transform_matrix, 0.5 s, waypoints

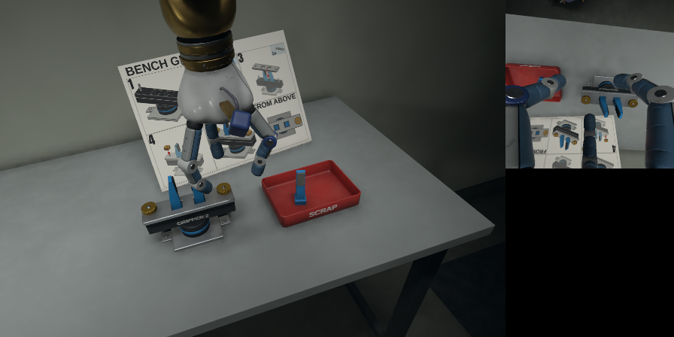R 514 -39 225, 0 0 -100, 75 66 0, 69, tips 0 -42 146, 37 21 147, -37 21 147. Camera 214 144 492, 62 -48 -62, -66 -75 -8
matrix: -0.658 0.753 0.003 0.514 0.753 0.658 0.000 -0.039 -0.002 0.003 -1.000 0.225; gripper: 0.069; thumb: 0.000 -0.042 0.146; index: 0.037 0.021 0.147; middle: -0.037 0.021 0.147

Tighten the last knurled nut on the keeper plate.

done
